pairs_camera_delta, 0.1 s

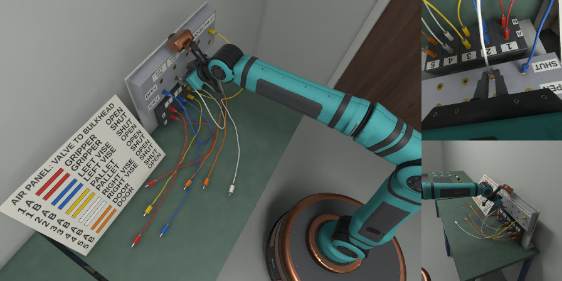R -93 -210 896, -62 2 79, -52 74 -43, 14. Camera 897, 2 -49 -87

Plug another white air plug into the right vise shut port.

position x=-6 y=-4 z=+3 rotation rx=+0.0 ry=-0.1 rz=+0.1 grip=-14
